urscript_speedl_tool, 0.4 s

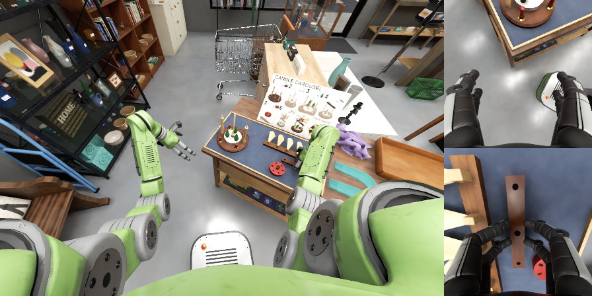R 413 709 379, 0 100 0, -49 0 -87, 19, tips 18 -19 146, 18 16 146, -18 17 146, -18 -19 146. L -194 613 438, 40 89 23, 56 -3 -83, 126, tips 18 74 147, 18 -74 147, -18 -74 147, -18 74 147. Base. Camera 741, 0 82 57, 100 0 0

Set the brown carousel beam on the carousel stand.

speedl(in_tool([-0.008, 0.000, -0.012, 0.00, 0.00, 0.00]), a=5) # right
rq_move(245) # right
set_thumb([0.000, 0.000, 0.000]) # right
set_index([0.000, 0.000, 0.000]) # right
set_middle([0.000, 0.000, 0.000]) # right
set_ring([0.000, 0.000, 0.000]) # right
speedl(in_tool([0.000, 0.000, 0.000, 0.00, 0.00, 0.00]), a=5) # left
rq_move(0) # left
set_thumb([0.000, 0.000, 0.000]) # left
set_index([0.000, 0.000, 0.000]) # left
set_middle([0.000, 0.000, 0.000]) # left
set_ring([0.000, 0.000, 0.000]) # left
set_base([0.000, 0.000, 0.000])
